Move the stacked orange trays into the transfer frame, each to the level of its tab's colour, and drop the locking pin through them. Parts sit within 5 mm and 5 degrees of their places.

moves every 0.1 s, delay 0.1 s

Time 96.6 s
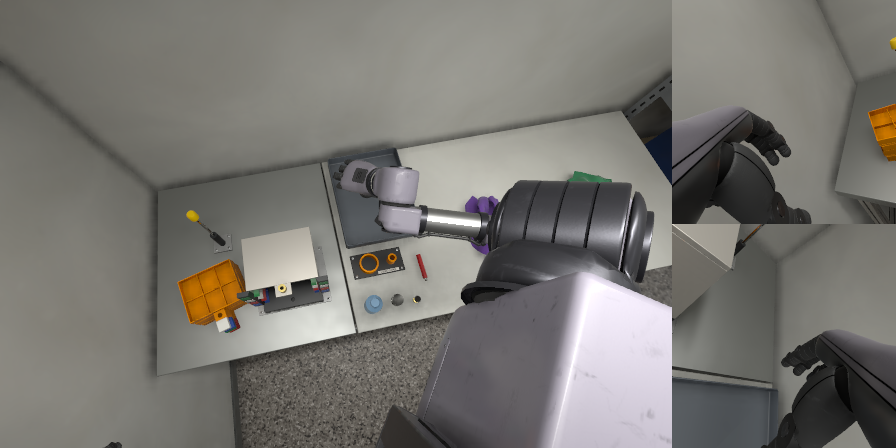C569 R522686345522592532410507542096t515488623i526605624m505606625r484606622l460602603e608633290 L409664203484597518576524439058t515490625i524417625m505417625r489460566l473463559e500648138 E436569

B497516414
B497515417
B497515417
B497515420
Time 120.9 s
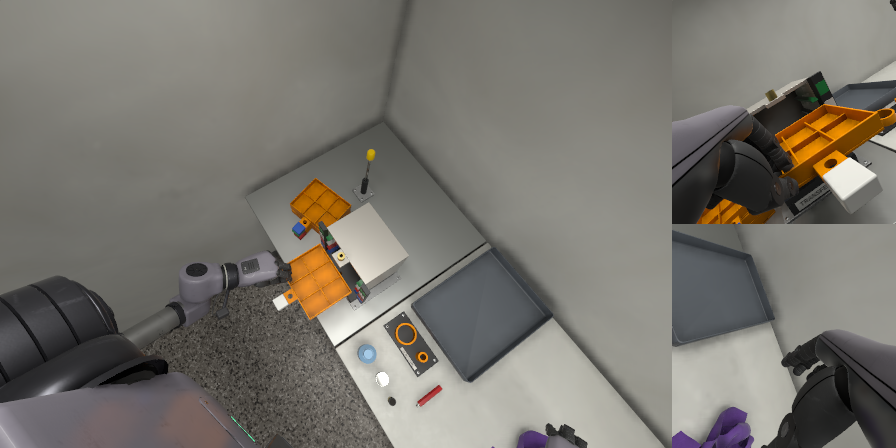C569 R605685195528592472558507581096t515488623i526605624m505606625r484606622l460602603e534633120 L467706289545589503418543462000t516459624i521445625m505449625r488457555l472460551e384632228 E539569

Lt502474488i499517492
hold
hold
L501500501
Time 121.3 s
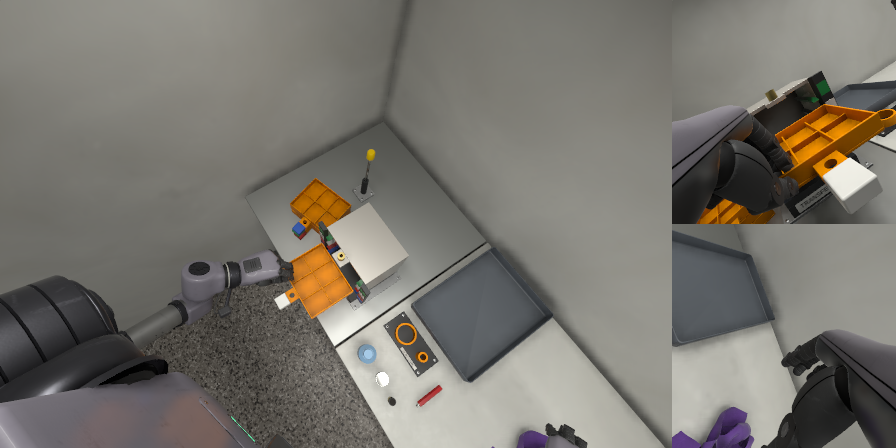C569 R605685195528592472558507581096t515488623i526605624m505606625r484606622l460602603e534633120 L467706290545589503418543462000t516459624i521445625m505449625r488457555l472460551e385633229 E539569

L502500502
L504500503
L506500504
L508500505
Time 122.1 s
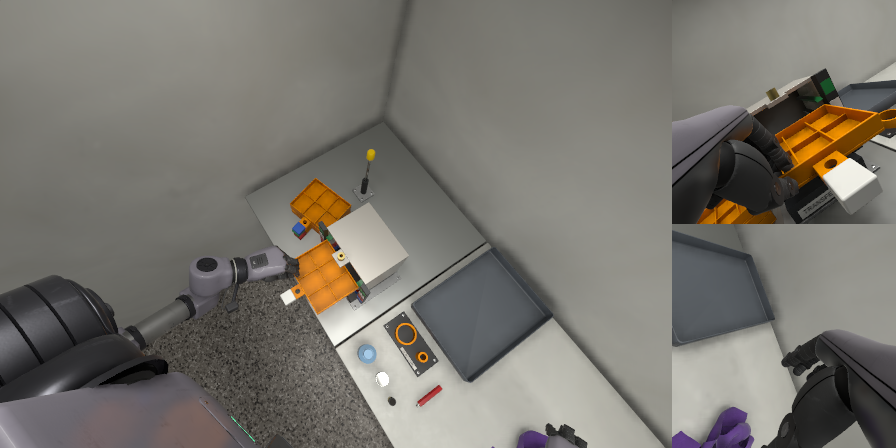C569 R605685195528592472558507581096t515488623i526605624m505606625r484606622l460602603e534633120 L471707293545589503418543462000t516459624i521445625m505449625r488457555l472460551e388636230 E539569

hold
hold
L503500503
L508500505
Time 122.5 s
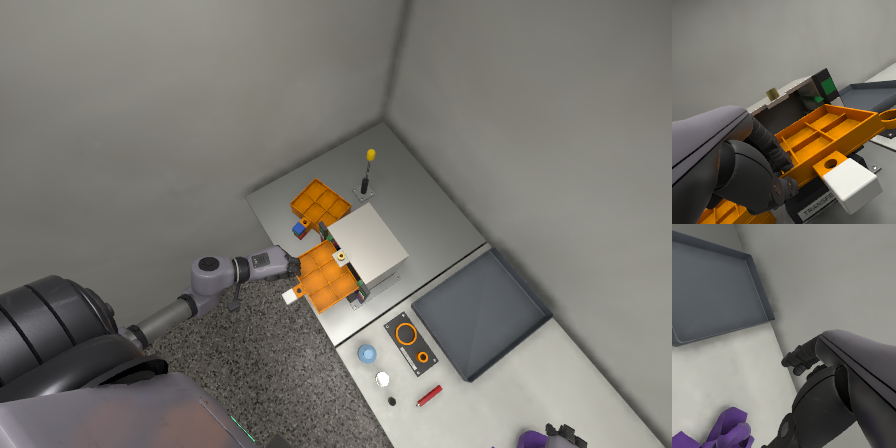C569 R605685195528592472558507581096t515488623i526605624m505606625r484606622l460602603e534633120 L472707293545589503418543462000t516459624i521445625m505449625r488457555l472460551e388636231 E539569

L515500509500499500500
L519500512
L522500515
L523500515
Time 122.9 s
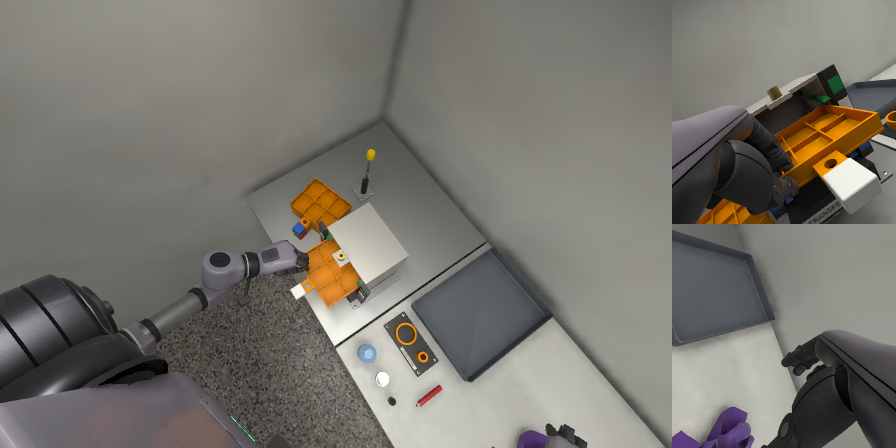C569 R605685195528592472558507581096t515488623i526605624m505606625r484606622l460602603e534633120 L479707297545589503418543462000t515459624i521445625m505449625r488457555l472460551e392639233 E539569

L521500514
L520500513
L517500512
L516500510
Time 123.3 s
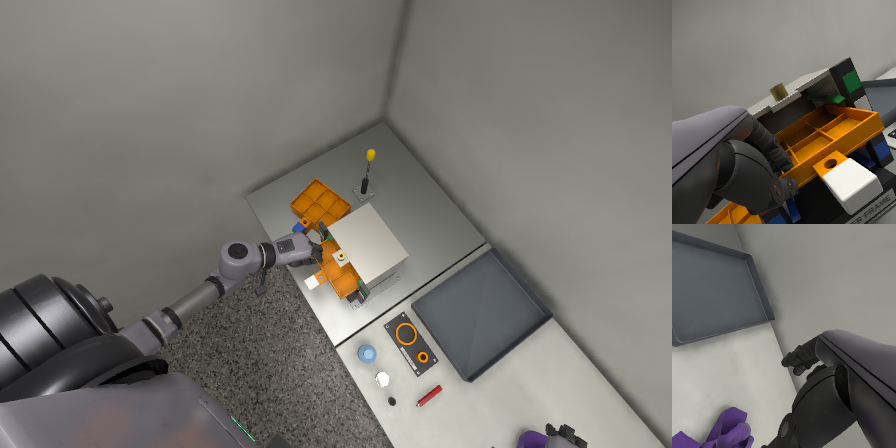C569 R605685195528592472558507581096t515488623i526605624m505606625r484606622l460602603e534633120 L487708303545589503418543462000t515459624i521446625m505449625r488457555l472460551e399644238 E539569

L512500508
L508500505
L504500503
hold
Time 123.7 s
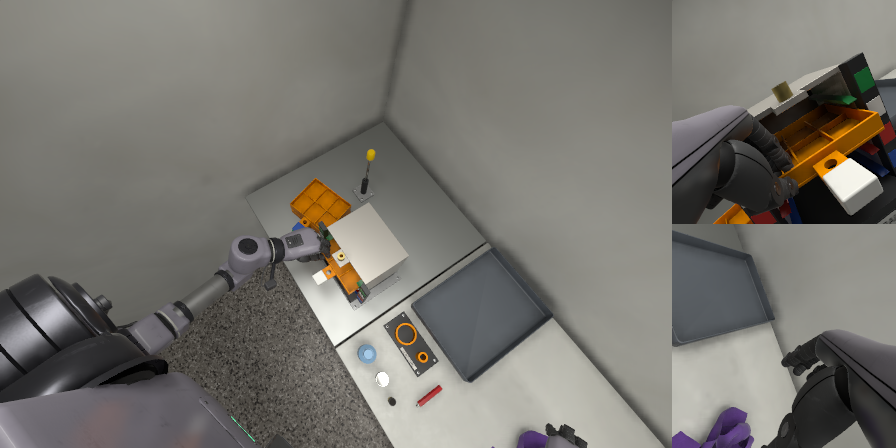C569 R605685195528592472558507581096t515488623i526605624m505606625r484606622l460602603e534633120 L492708306545589503418543462000t515459624i521446625m505449625r488457555l472460551e404646240 E539569

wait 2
Lt501487495i499509496m500508496
Lt500501500i500501500m500501500
Li500499500m500499500
hold
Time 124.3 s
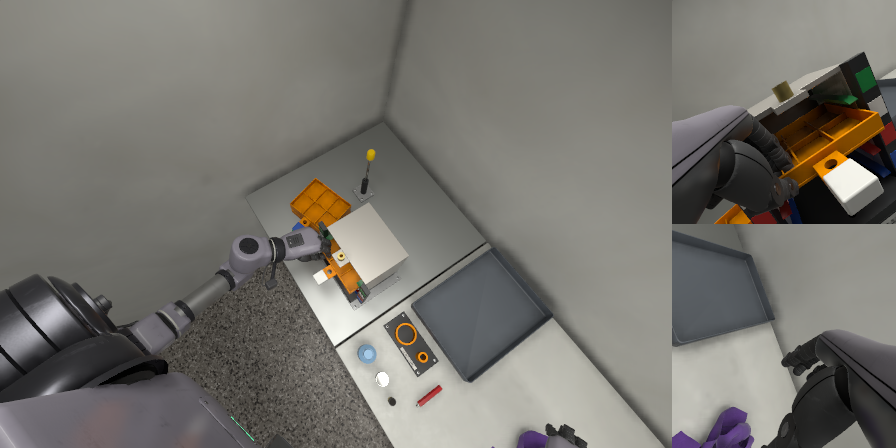C569 R605685195528592472558507581096t515488623i526605624m505606625r484606622l460602603e534633120 L492708306545589503418543462000t516461624i521445625m505449626r488457555l472460551e404647241 E539569

Lt500500499i500499500m500499500
Lt500501500i500499500
Lt500505500i500495500m500495500r500500501
Lt499510501i501490500m500488499r500502505l500501504
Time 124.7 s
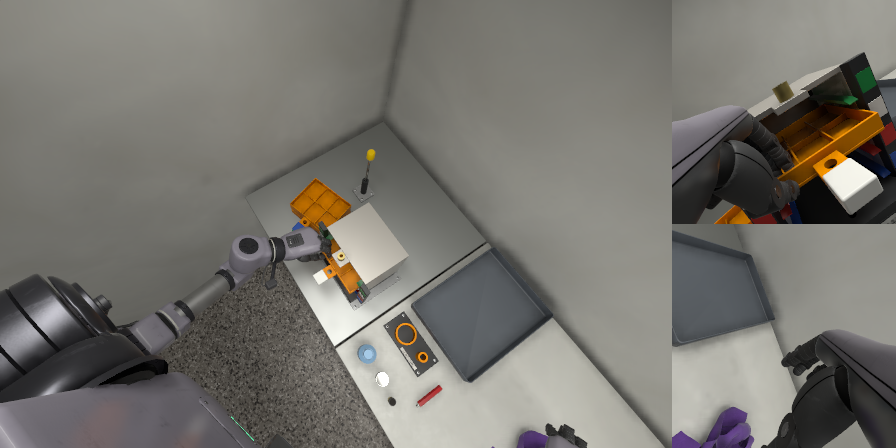C569 R605685195528592472558507581096t515488623i526605624m505606625r484606622l460602603e534633120 L492708306545589503418543462002t516462624i521443626m505447626r488457555l472460551e404647241 E539569

Li501492500r500501505l501503505
Lt500505500i500496499r500501505l501502506
Lt500501500i500501500m500498500r500501505l500501505
Li500501500r500501505
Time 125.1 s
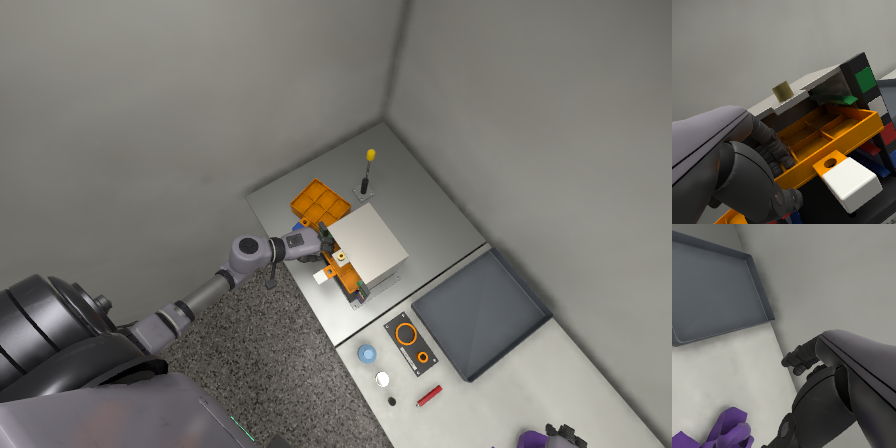C569 R605685195528592472558507581096t515488623i526605624m505606625r484606622l460602603e534633120 L492708306545589503418543462021t515471625i522435625m505435625r488458560l473462556e404647241 E539569

Lr500501504l500500502
Ll500500501
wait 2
L500499500
L500498500
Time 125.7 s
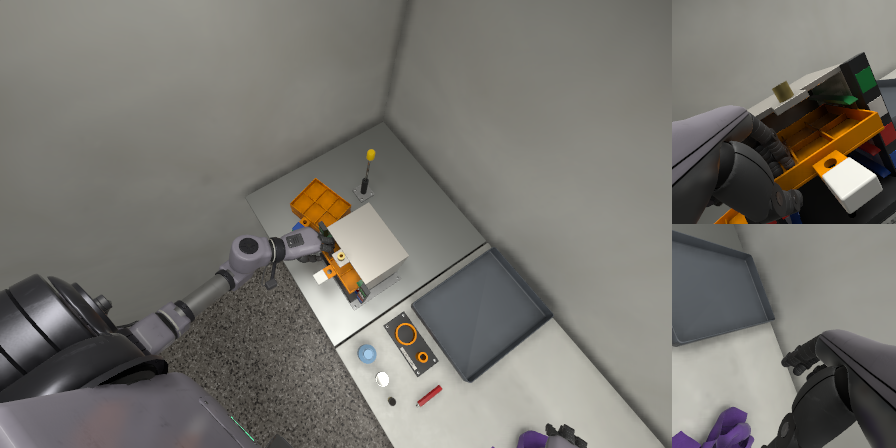C569 R605685195528592472558507581096t515488623i526605624m505606625r484606622l460602603e534633120 L492708306545589503418543462020t515471625i522436625m505435625r489460566l473462559e404647241 E539569

L498493499
L496487497501499500500
L489486491503497499500
L478492481506493498500
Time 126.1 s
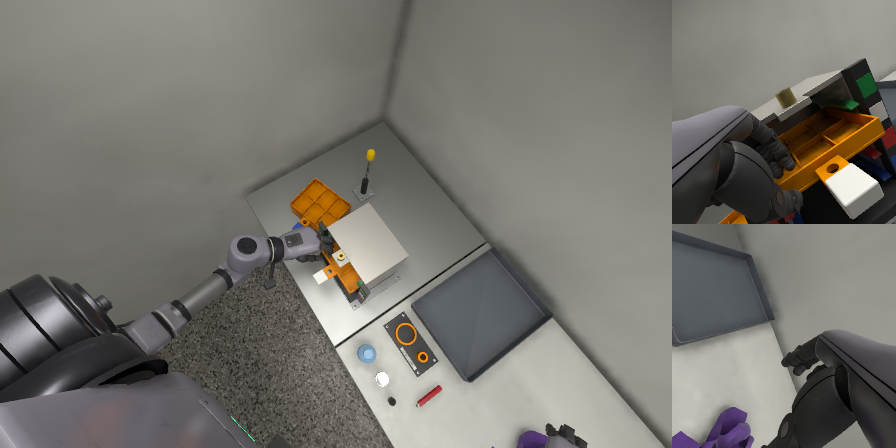C569 R605685195528592472558507581096t515488623i526605624m505606625r484606622l460602603e534633120 L491705306545589504418543462020t515471625i522436625m505435625r489460566l473462559e402646240 E539569

L468499473509490496500
L464504469510488496500
L469507470510488497500
L479510472508490499500
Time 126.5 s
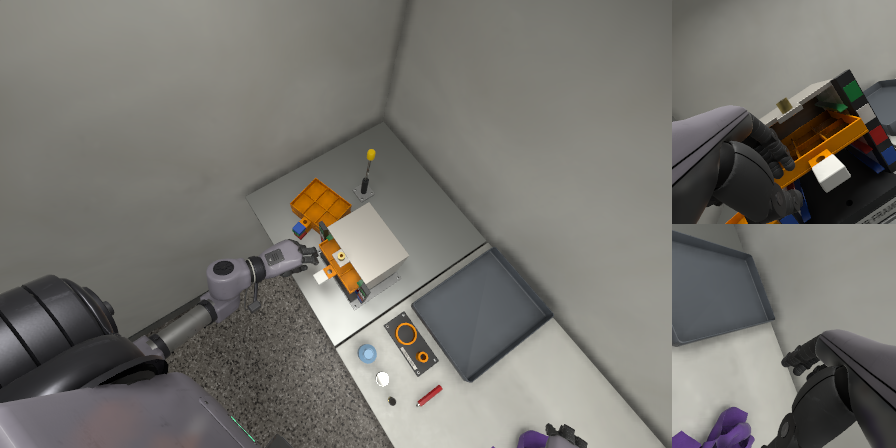C569 R605685195528592472558507581096t515488623i526605624m505606625r484606622l460602603e535632120 L480703297548586519425551457020t515471624i522436625m505435625r489460566l473462559e397639223 E539569

L495513475505494499500
L509514479
L516514484
L517509493
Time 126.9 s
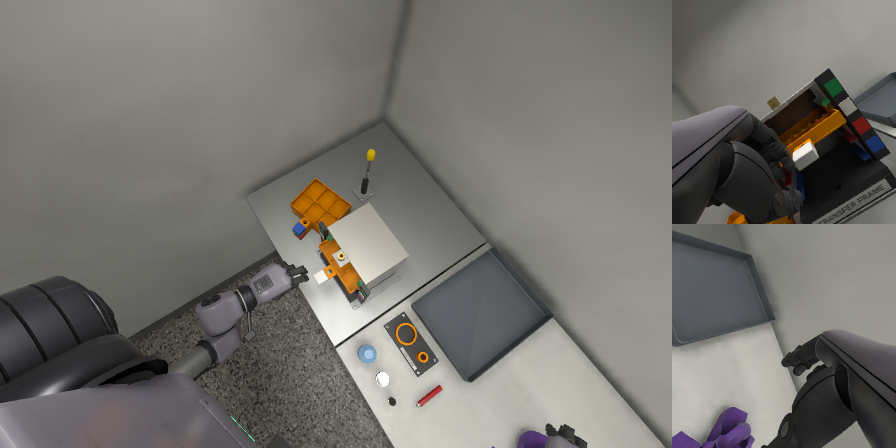C569 R605685195528592472558507581096t515488623i526605624m505606625r484606622l460602603e534633120 L476708287547583530431556454020t515471625i522436625m505435625r489460566l473462559e403636208 E539569

L516505502
L516502507
L516501509500500500500
L514500510
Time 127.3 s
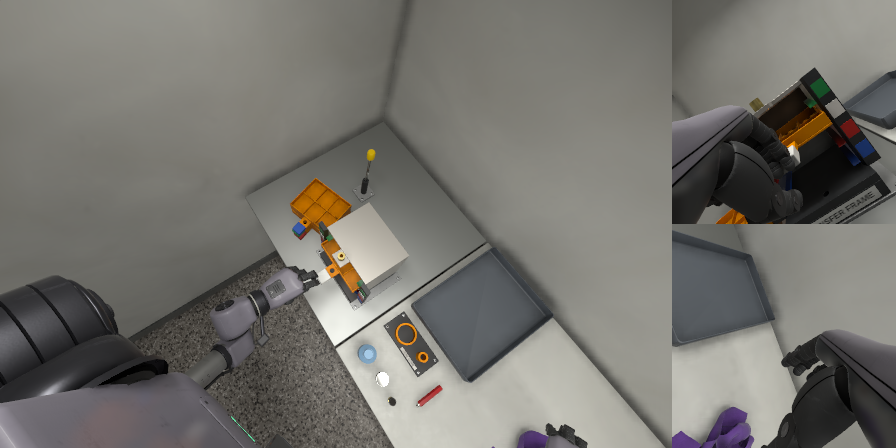C569 R605685195528592472558507581096t515488623i526605624m505606625r484606622l460602603e534633120 L483711286547583530431556454020t515471624i522436625m505436625r489460566l473462559e410639207 E539569

L512500508
L510500507
L504500502
L495500497
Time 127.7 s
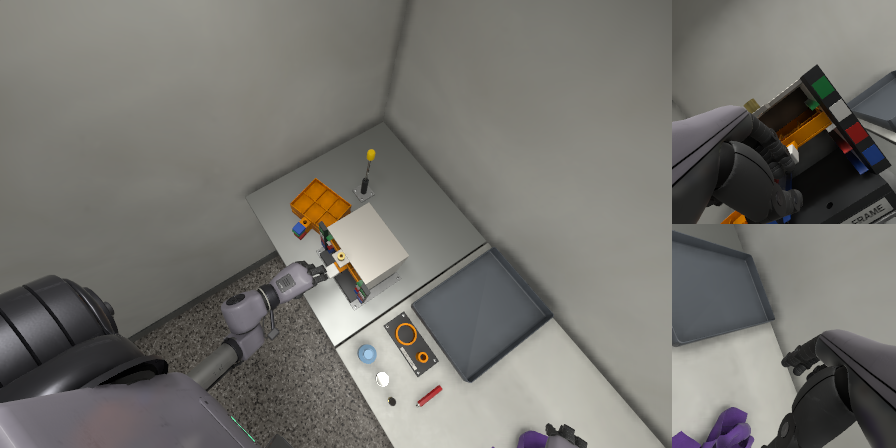C569 R605685195528592472558507581096t515488623i526605624m505606625r484606622l460602603e534633120 L489711289547583530431556454020t515471625i522436625m505436625r489460566l473462559e413641210 E539569

L489500493
L486500491
L489500493
L494500496
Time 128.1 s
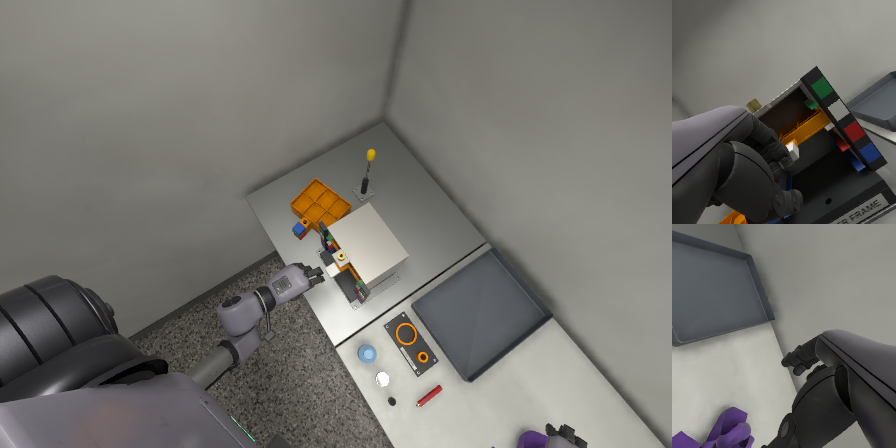C569 R605685195528592472558507581096t515488623i526605624m505606625r484606622l460602603e534632120 L485710287547583530431556454020t515471624i522436625m505435625r489460566l473462559e411640208 E539569

hold
hold
L500500500
L497501503t500503500i500497500m500497500
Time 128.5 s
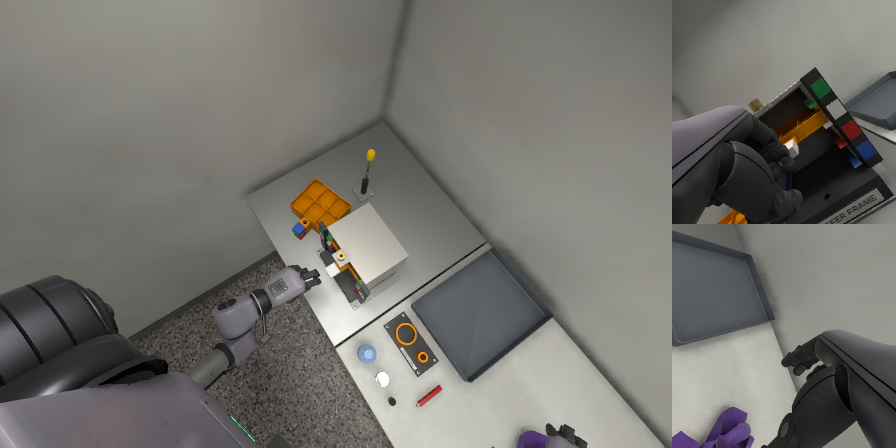C569 R605685195528592472558507581096t515488623i526605624m505606625r484606622l460602603e534633120 L484710286547583530431556454020t515471625i522436625m505435625r489460566l473462559e410639207 E539569

L493502508499499501500t500507500i501493500m500493500
L487503518497499502500
L483505529496498503500
L482508539495497503500
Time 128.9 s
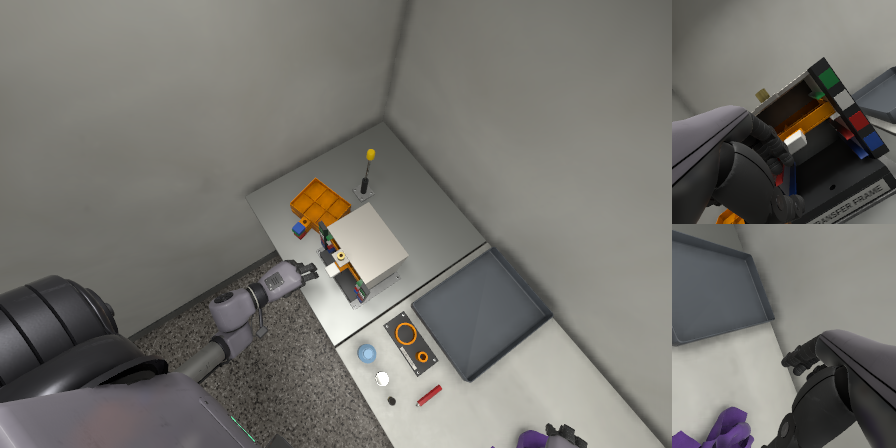C569 R605685195528592472558507581096t515488623i526605624m505606625r484606622l460602603e534632120 L480712291545585528430553452033t515477625i523429625m505429625r489460566l473462559e407640211 E539569

L485509545494497504500
L489508549494497504500
L492508551494496504500
L493508550493495504500
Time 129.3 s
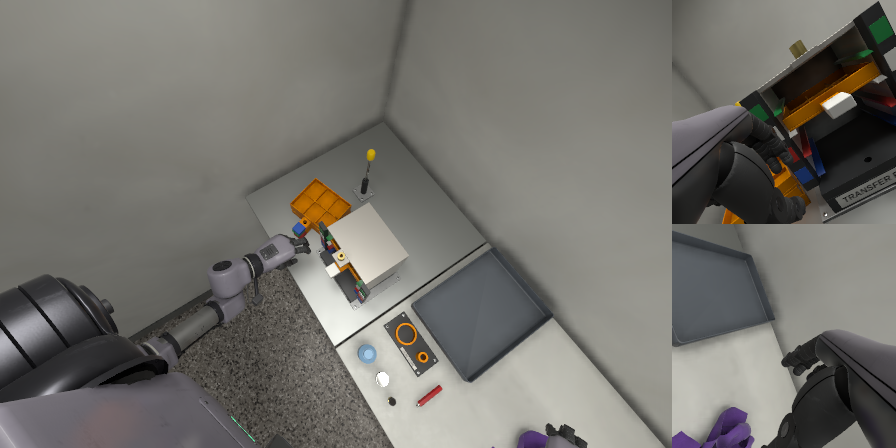C569 R605685195528592472558507581096t515488623i526605624m505606625r484606622l460602603e534632120 L474715310540589523430545445034t515478624i523429625m505429625r489460566l473462559e401643227 E539569

L493508549494495504500
L493508550494495504500
L493510550494494504500
L494510549494493504500
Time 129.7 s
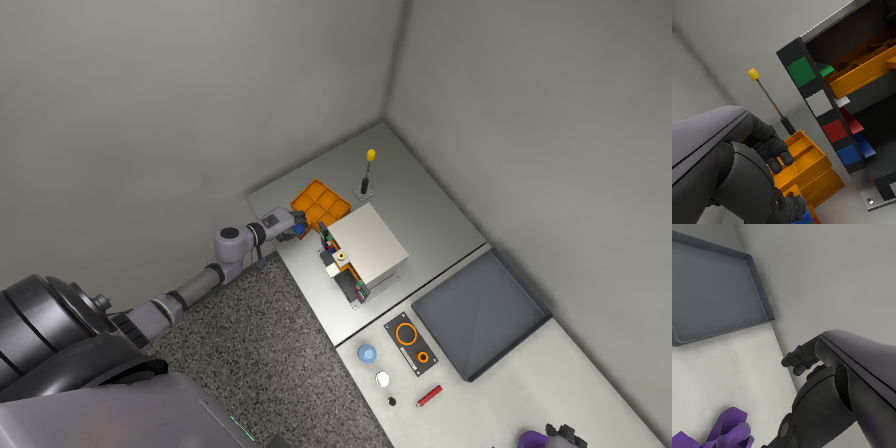C569 R605685195528592472558507581096t515488623i526605624m505606625r484606622l460602603e534632120 L471719331534593517432536436034t515478624i523429625m505429625r489460566l473462559e402646247 E539569

L494512546494493504500
L496511539495494503500
L497508528496496502500
L499505515
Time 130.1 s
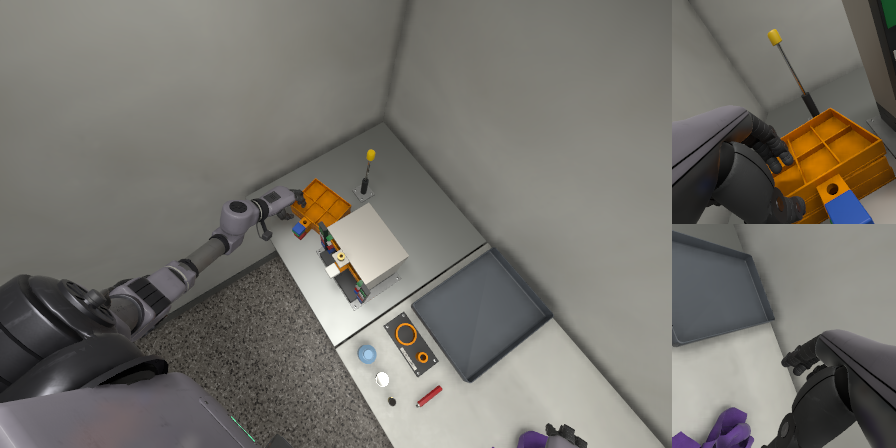C569 R605685195528592472558507581096t515488623i526605624m505606625r484606622l460602603e534633120 L468724349528595512437528428034t515478624i523429625m505429625r489460566l473462559e408647263 E539569

L499503506499499501500
L500501500
hold
hold
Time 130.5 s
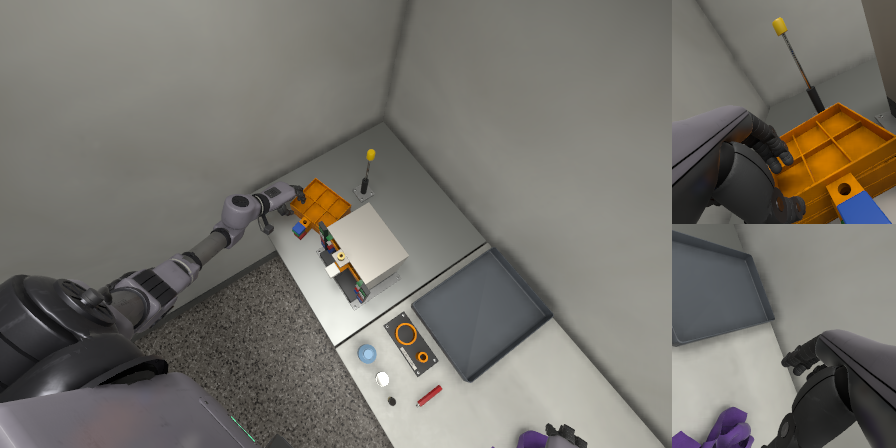C569 R605685195528592472558507581096t515488623i526605624m505606625r484606622l460602603e534633120 L468725351527596510437526426034t515478624i523429625m505429625r489460566l473462559e410647267 E539569

L500505500t500495500i500503500m500503500
L501510500t500494500i500505500m500505500
L501513500t500494500
L501515500t500495500i500505500m500505500
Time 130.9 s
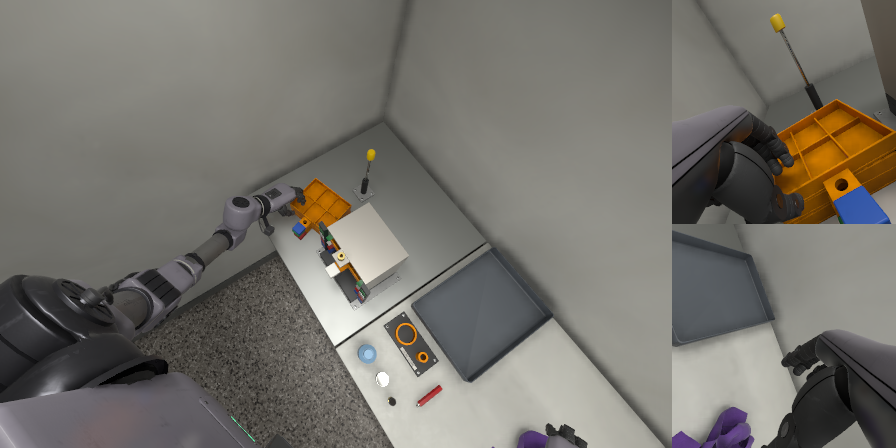C569 R605685195528592472558507581096t515488623i526605624m505606625r484606622l460602603e534633120 L468728351527596510437526426026t515473625i522432625m505432625r489460566l473462559e412647267 E539569

L500514500t500495500i500505500m500505500
L500511499t500496500i500505500m500505500
L499506500t500495500i500505500m500505500
Lt500495500i500505500m500505500
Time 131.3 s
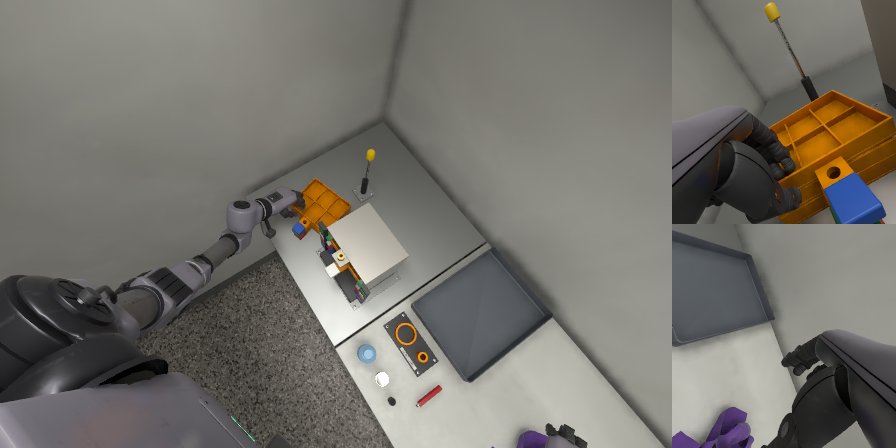C569 R605685195528592472558507581096t515488623i526605624m505606625r484606622l460602603e534633120 L468733351527596510437526426015t515468625i522438625m505438625r489460566l473462559e417648268 E539569

Lt500495500i500505500m500505500
Lt500495500i499505500m500505500
Lt500495500i499506500m500505500
Lt500495500i499506500m500505500
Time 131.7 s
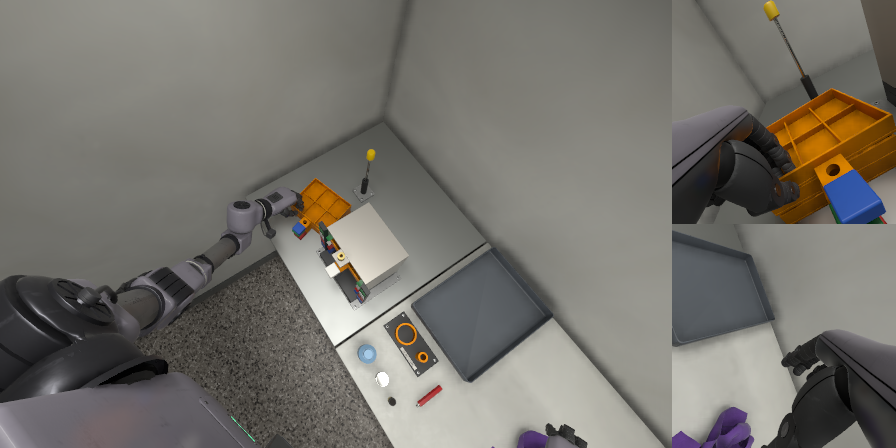C569 R605685195528592472558507581096t515488623i526605624m505606625r484606622l460602603e534633120 L468733351527596511437526426003t515462625i521444626m505444625r489460566l473462559e418648269 E539569

Lt500498499i500503499m500501499
Lt501488495i500506497m500505497r500500499l500500499
Lt503477490i499511495m500510495r500500497l500500497
Lt504470485i499515493m500513493
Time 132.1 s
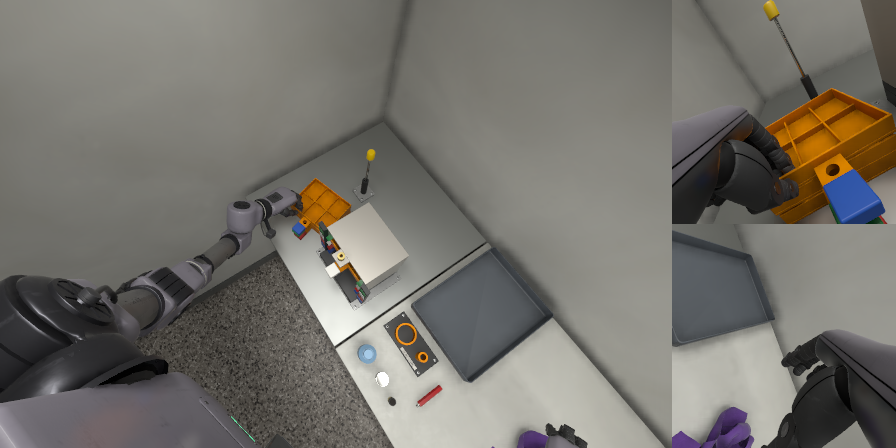C569 R605685195528592472558507581096t515488623i526605624m505606625r484606622l460602603e534633120 L468733351527596511437526426000t515460624i521446625m505446625r489460565l473462559e418648269 E539569

Lt504472486r500500497
L501499500501500500500i499515493m500513493r500500497l500500498
L500494500502500498500t504473487l500500498
L499489499504500496500r500500497l500500498
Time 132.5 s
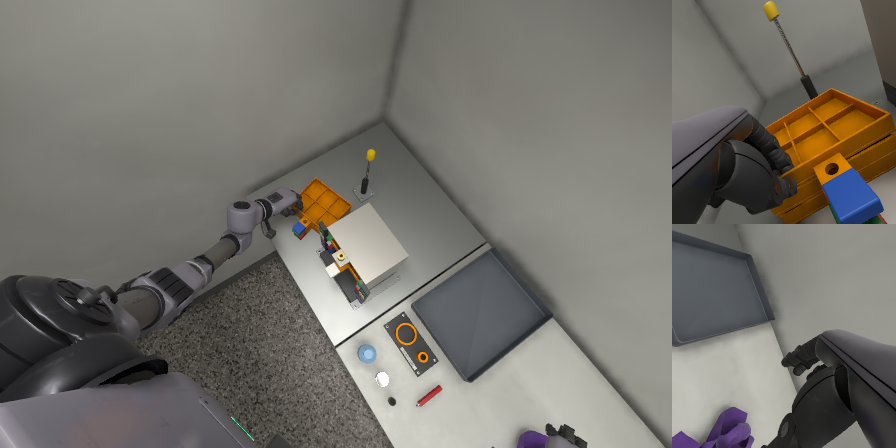C569 R605685195528592472558507581096t515488623i526605624m505606625r484606622l460602603e534633120 L468733351527596511437526427000t515459624i521446625m505447625r489460561l473462555e418649268 E539569

L498483499507500495500r500499497l500499498
L499481498508500494500
L500482499507500494500i499516493r500499498l500499498
L499487499505500495500
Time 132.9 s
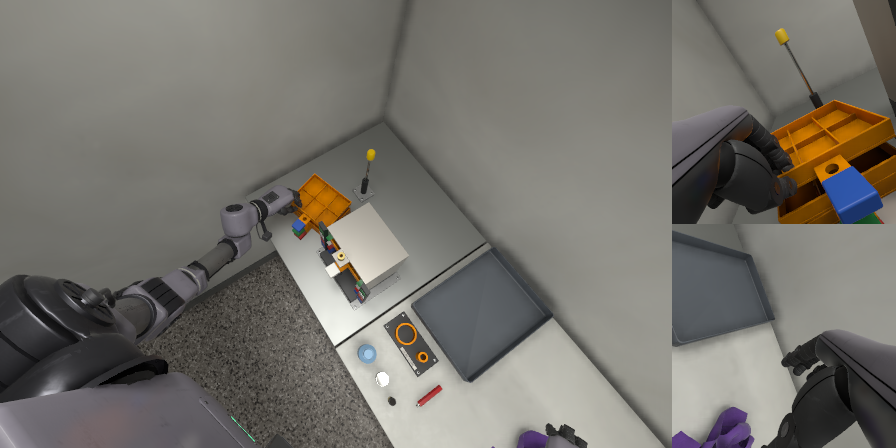C569 R605685195528592472558507581096t515488623i526605624m505606625r484606622l460602603e534632120 L468726351534592520440538430000t515458624i521446625m505447625r488459558l473461553e414649264 E539569

L500493500503500497500r500499498l500499498
L500497500
hold
hold
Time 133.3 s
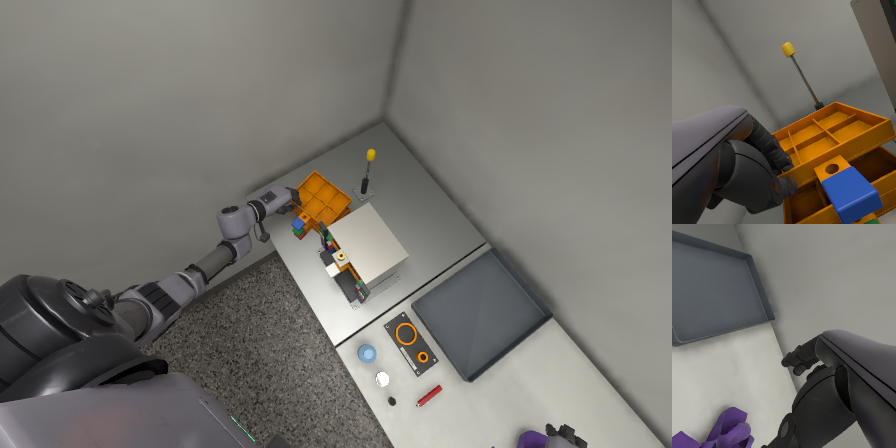C569 R605685195528592472558507581096t515488623i526605624m505606625r484606622l460602603e534632120 L468723351537590523441542431000t515458624i521446626m505446625r488458556l472460551e412649262 E539569

L494500498
L487499496500501499500
L476499491500502499500
L467498488500503499500
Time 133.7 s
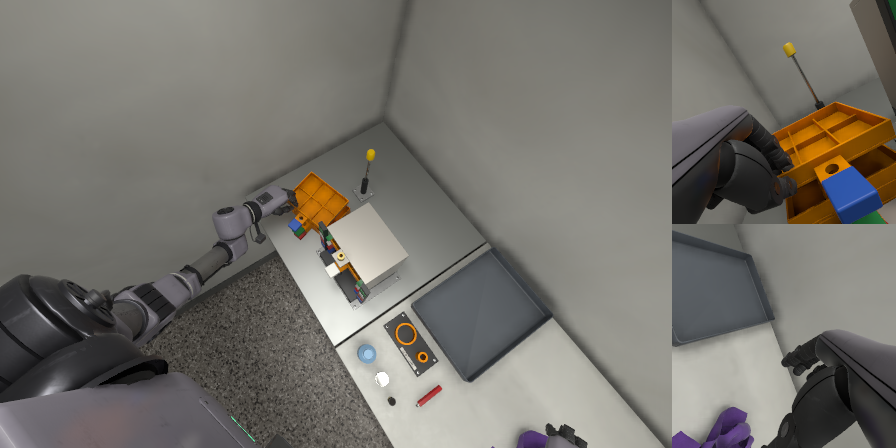C569 R605685195528592472558507581096t515488623i526605624m505606625r484606622l460602603e534633120 L465723350538590523441542432000t515458624i521445626m505446625r488458556l472460551e410648261 E539569

L459499481499504499500
L456498476499505499500
L459499469499505499500
L465500463499506499500
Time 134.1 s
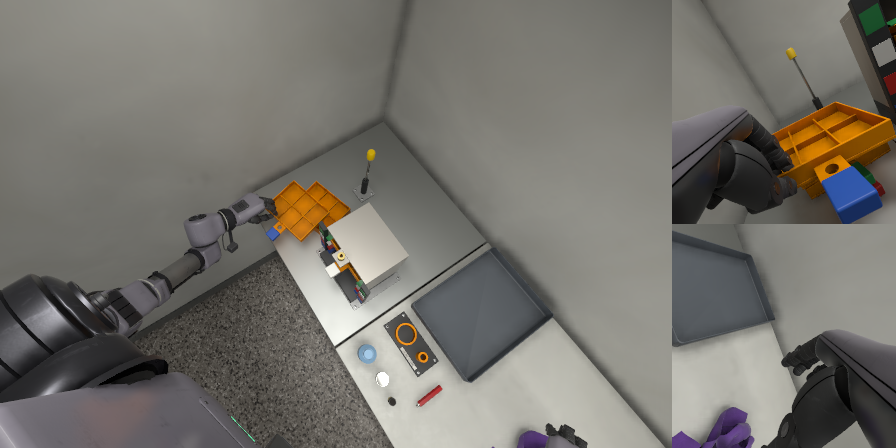C569 R605685195528592472558507581096t515488623i526605624m505606625r484606622l460602603e535632120 L448722341540590519437542435000t515458624i521445626m505446625r488458556l472460551e398643257 E539569

L474501456498507499500
L484501453498508499500
L498502452498507498500t505474487i499517492m500513492r500499500l500499500
L509504451499507498500
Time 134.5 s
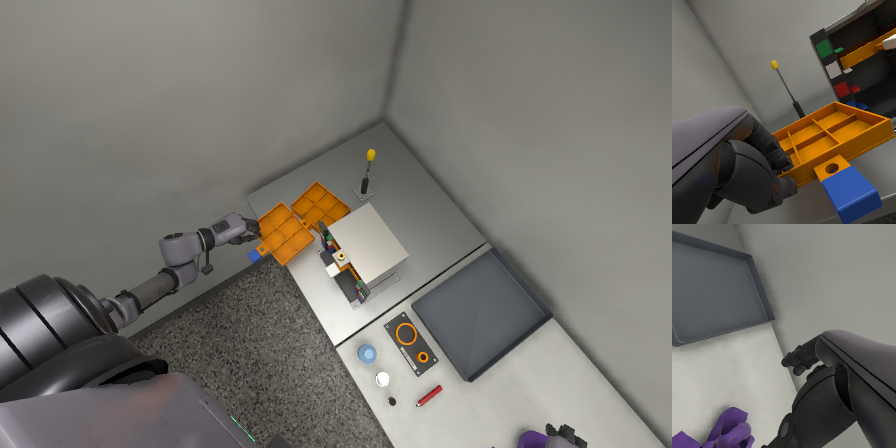C569 R605685195528592472558507581096t515488623i526605624m505606625r484606622l460602603e535632120 L438723322542590513431541441000t515458624i521445626m505446625r488458556l472460551e387637248 E539569

L519505453499506499500
L526505454498505499500
L531506456498505499500
L534506460499505499500
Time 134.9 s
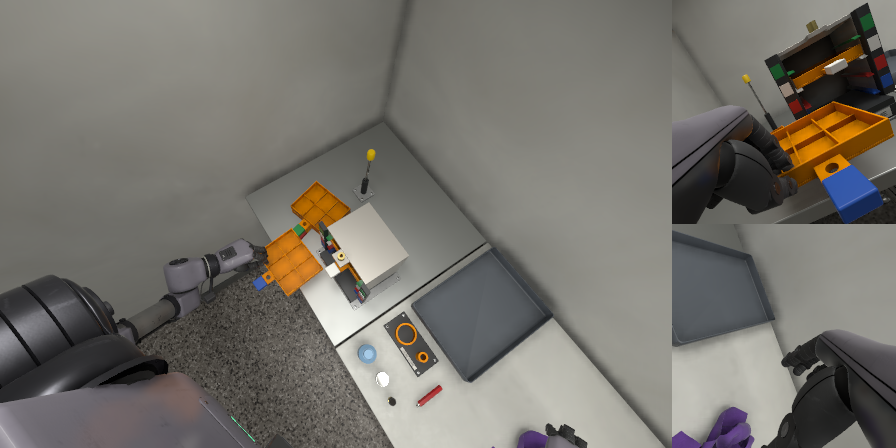C569 R605685195528592472558507581096t515488623i526605624m505606625r484606622l460602603e534633120 L447725303544589509427541445000t515458624i521445626m505447625r488457556l472459551e387637236 E539569

L536505467499504499500
L535504476499503499500
L531503487499502499500
L525502495499502499500
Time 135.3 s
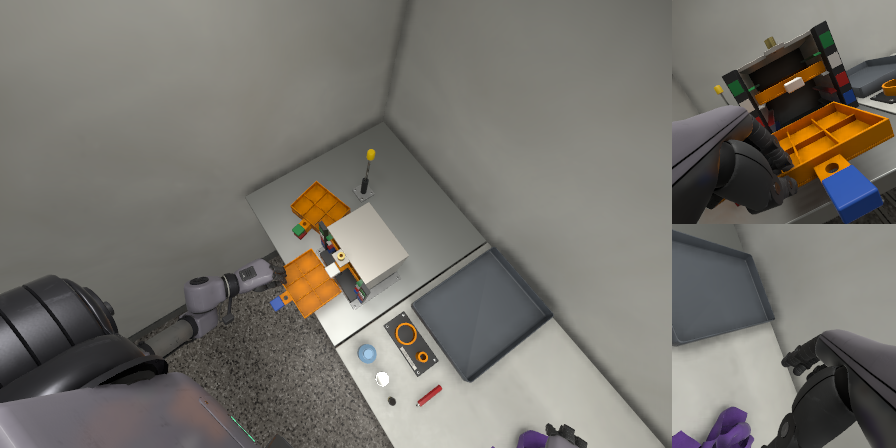C569 R605685195528592472558507581096t515488623i526605624m505606625r484606622l460602603e534633121 L461727290545589506424541449000t515458624i521445626m505447625r488457556l472459551e395639227 E539569

L516501500
L508500503
L503500502
L501499501
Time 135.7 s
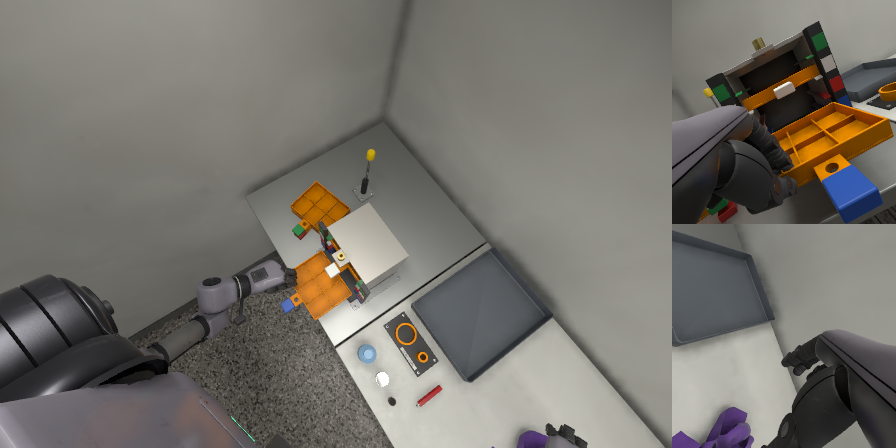C569 R605685195528592472558507581096t515488623i526605624m505606625r484606622l460602603e534633120 L467727290545589504424541450000t515458623i521445626m505446625r488457556l472459551e399642226 E539569

hold
hold
L500500501
L501500502499501500500
L503500503499502500500t504475488i499518492m500513493
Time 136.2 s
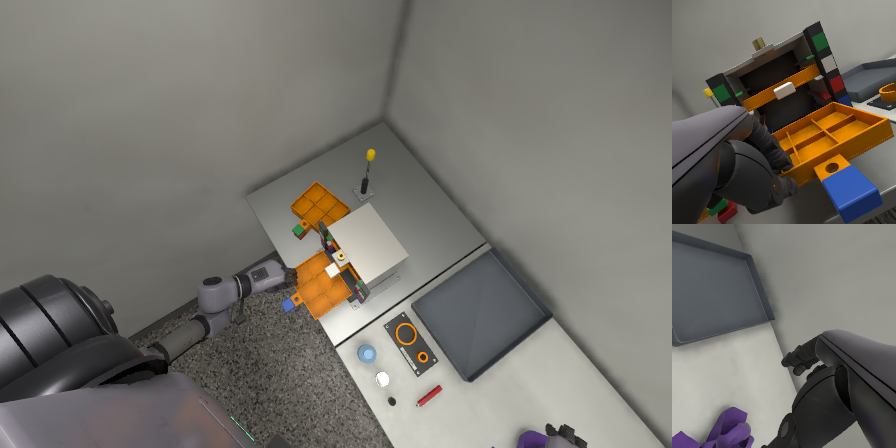C569 R605685195528592472558507581096t515488623i526605624m505606625r484606622l460602603e534633120 L467727290545589504424541450000t515458623i521445626m505447625r488457556l472459551e400642226 E539569

L505500505499503500500
L507501506
L508501506
L508500504
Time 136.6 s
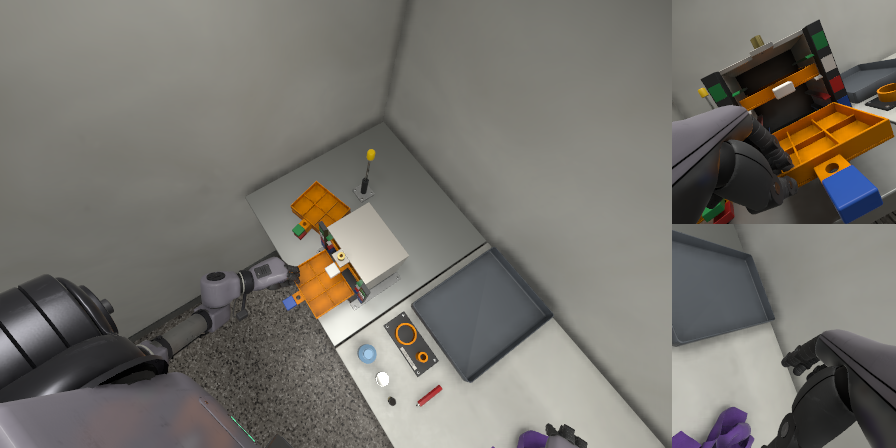C569 R605685195528592472558507581096t515488623i526605624m505606625r484606622l460602603e534633120 L469728292545589502422540451000t515458624i521445626m505446625r488457556l472459551e400643229 E539569

L506500503
L503500502
hold
hold
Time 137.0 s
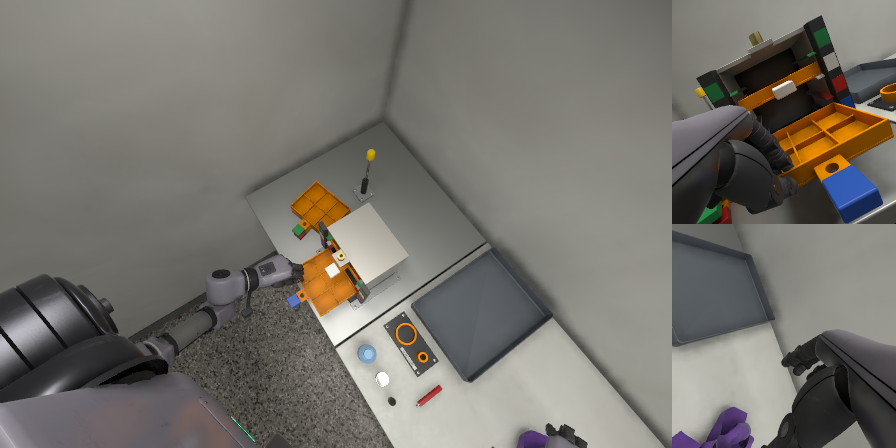C569 R605685195528592472558507581096t515488623i526605624m505606625r484606622l460602603e534633120 L472728293545589502422540451000t515458624i521445626m505447625r488457556l472459551e402644230 E539569

hold
L503499502
L507500505
L514500510
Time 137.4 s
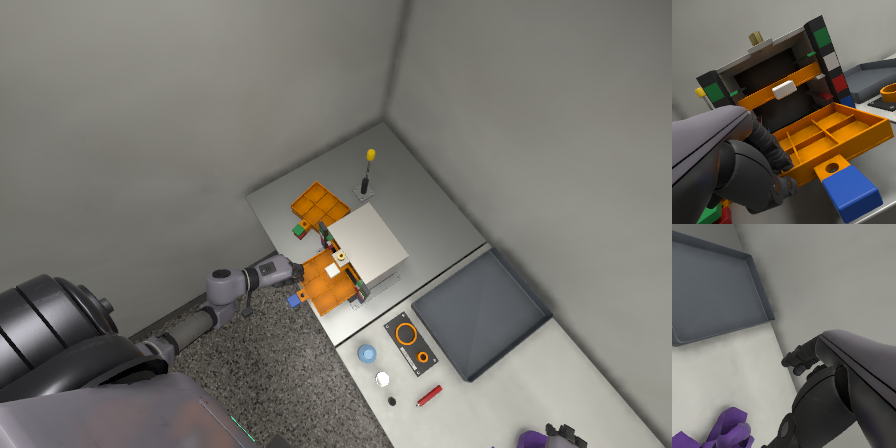C569 R605685195528592472558507581096t515488623i526605624m505606625r484606622l460602603e534633120 L472728293545589502422540451000t515458624i521445626m505446625r488457556l472459551e402644230 E539569

L519500513501500499500
L522500514
L523501514
L521500514
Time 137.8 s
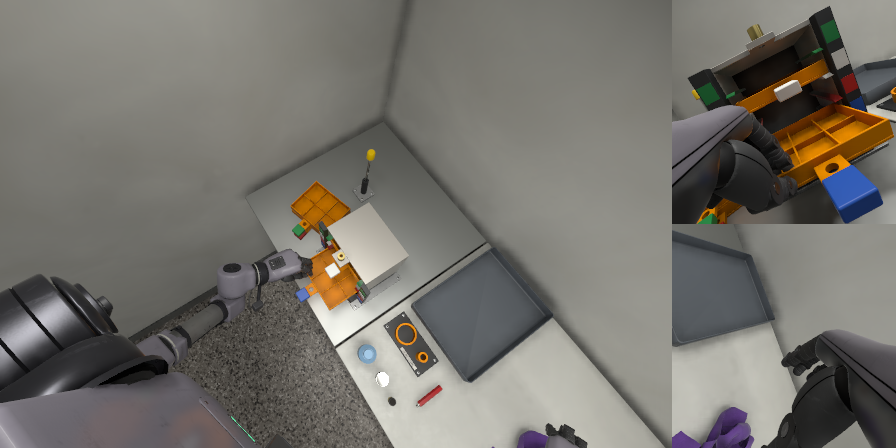C569 R605685195528592472558507581096t515488623i526605624m505606625r484606622l460602603e534633120 L479728298545589503422541452000t515458624i521445626m505446625r488457556l472459551e408647234 E539569

L519500513500500499500
L517500511
L516501510
L513500508
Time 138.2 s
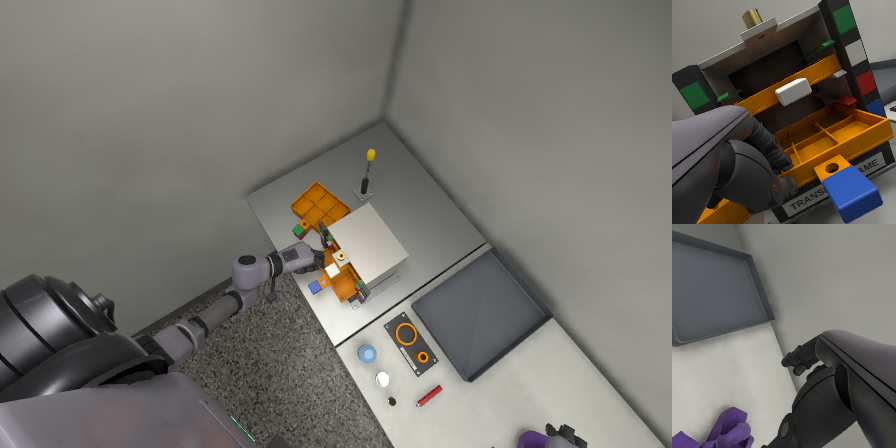C569 R605685195528592472558507581096t515488623i526605624m505606625r484606622l460602603e534633120 L488729303546589503423541452000t515458624i521445626m505446625r488457556l472459551e414650238 E539569

L508500506
hold
hold
Lt504476489i498519491
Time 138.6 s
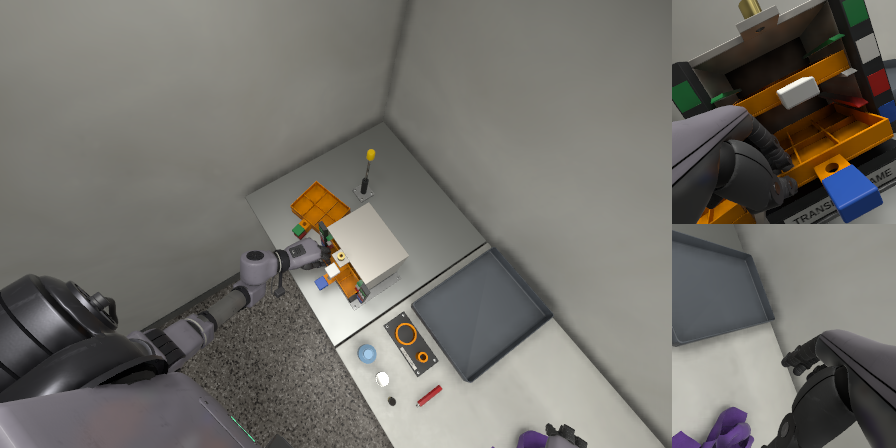C569 R605685195528592472558507581096t515488623i526605624m505606625r484606622l460602603e534633120 L492729306546589503423541452000t515458624i521445626m505447625r488457556l472459551e417651241 E539569

hold
L501500500t503481492i499515494m500510495
Lt501493498i500505499m500503499
Lt500500499i500499500m500499500
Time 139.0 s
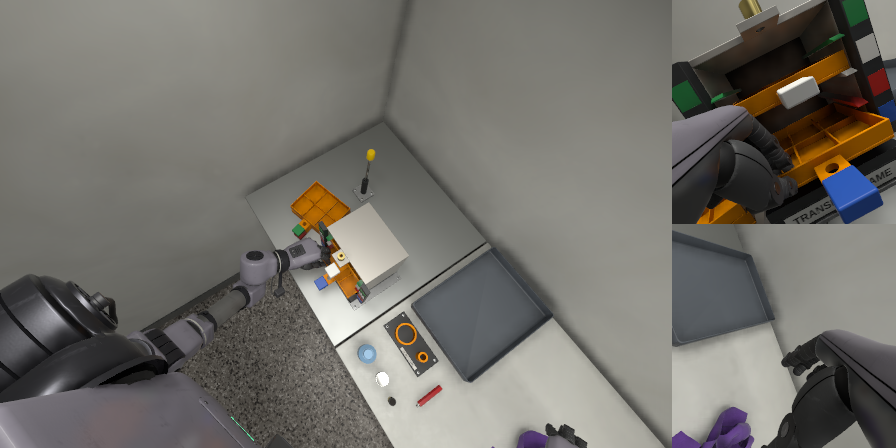C569 R605685195528592472558507581096t515488623i526605624m505606625r484606622l460602603e534633120 L492729306546589503423541452000t515459624i521446626m505447625r488457556l472459551e417651241 E539569

Lt500500499
Lt500500499i500499499m500499499
Lt500501500
Lt500502501i500497500m500497500
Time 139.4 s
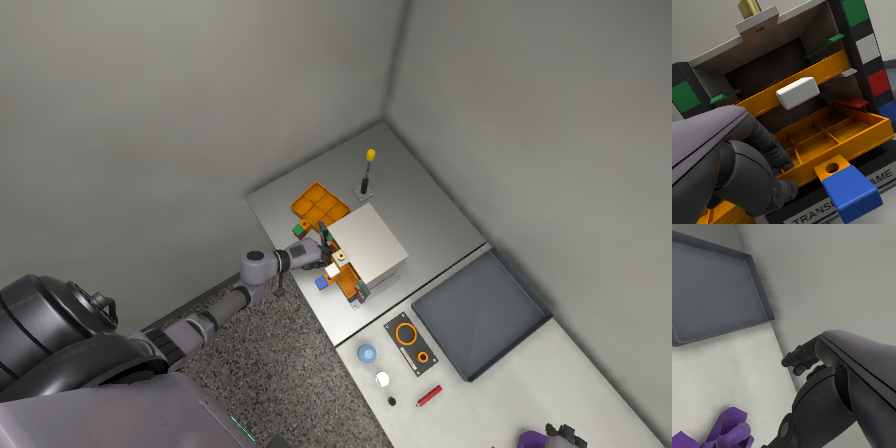C569 R605685195528592472558507581096t515488623i526605624m505606625r484606622l460602603e534633120 L492729306546589503423541452002t515460623i521443626m505444625r488457556l472459551e417651241 E539569

Lt500507501i501493500m500493500r500501503l500501502
Lt500510500i501491499m500491500r500501505l501502505
Lt500508500i501494499m500494500r500501505l501502506
Li500498500r500501505l500502505
